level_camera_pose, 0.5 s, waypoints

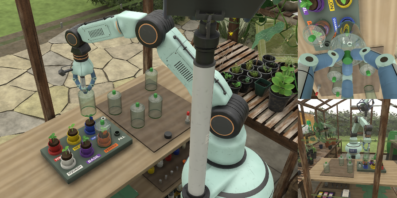R -267 797 1119, 0 100 0, -9 0 100, 13, tips 0 -14 146, 12 7 146, -12 7 146. Base. Camera 1076, 1 60 80, 100 -1 0
R433699530500600500491500600013t500500500i500500500m500500500 B500500500

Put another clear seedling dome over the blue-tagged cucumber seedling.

R434713529500600500491500600000t500509496i488493493m512492493
